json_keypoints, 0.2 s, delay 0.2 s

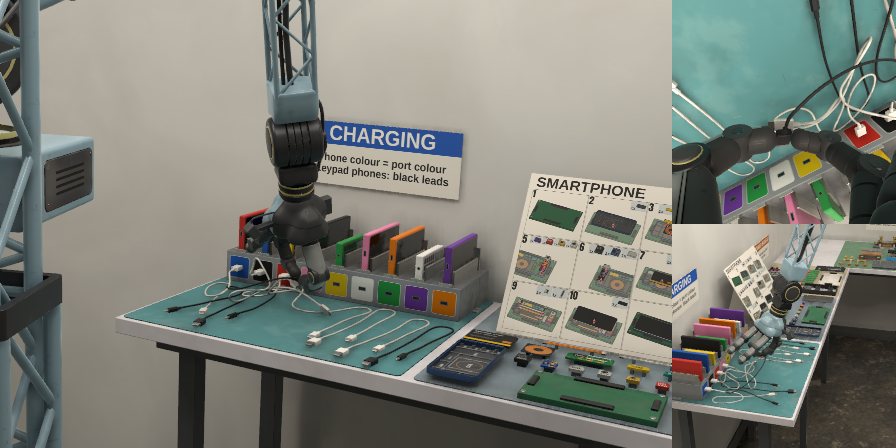R 654 -314 66, 35 -2 -94, 73 63 26, 12, tips 0 -19 158, 30 126 156, 0 17 161, -30 127 155. Camera -938 -542 495, 97 10 -20, 12 -99 5
{"arm": {"points": [612.0, -311.6, 178.3, 642.5, -324.1, 61.8, 666.0, -303.7, 70.3], "thumb": [0.0, -18.9, 158.4], "index": [30.3, 125.8, 156.0], "middle": [0.0, 16.6, 161.0], "ring": [-30.3, 126.5, 155.3]}}

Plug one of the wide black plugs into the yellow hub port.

{"arm": {"points": [604.9, -285.4, 180.6, 615.8, -296.0, 61.1, 635.4, -293.4, 64.4], "thumb": [0.0, -15.3, 156.6], "index": [30.3, 126.3, 155.7], "middle": [0.0, 12.5, 158.9], "ring": [-30.3, 125.8, 155.5]}}
